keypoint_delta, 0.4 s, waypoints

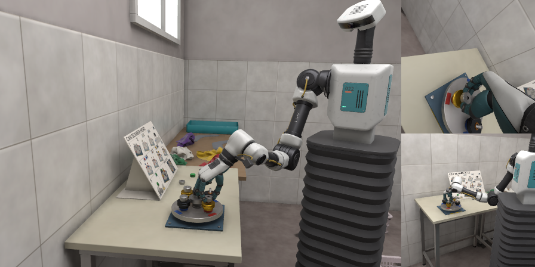R 39 428 999, -5 98 19, -95 1 -32, 23, tips 15 28 124, 24 65 126, 6 67 125, -10 43 56, -22 42 51. Base. Camera 1379, 0 20 98, 100 -2 0

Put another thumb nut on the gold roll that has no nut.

R476503504524499465560498524t500510498i499496499m500493498r500500500l501499501 B500500500
